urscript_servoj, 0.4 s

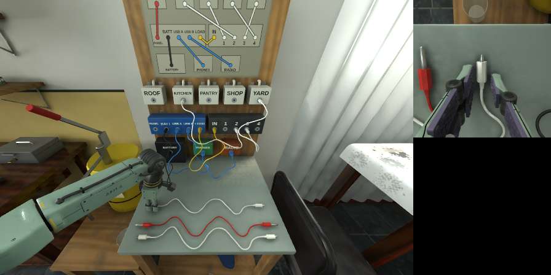R joints -88 101 93 123 -89 -87 -125, 588 225 22, 0 17 -98, 100 0 0, 24. Torso joints 608. Base. Head 0 33. Camera 245 0 578, 84 0 -54, 0 -100 0
servoj([-1.5385, 1.7674, 1.6292, 2.1462, -1.5607, -1.5141, -2.1731])
rq_move(204)
set_torso([0.608])
set_base([0.000, 0.000, 0.0000])
set_head([0.0000, 0.5700])

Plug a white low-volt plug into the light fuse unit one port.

servoj([-1.5412, 1.7679, 1.6288, 2.1488, -1.5611, -1.5127, -2.1730])
rq_move(255)
set_head([0.0012, 0.5700])
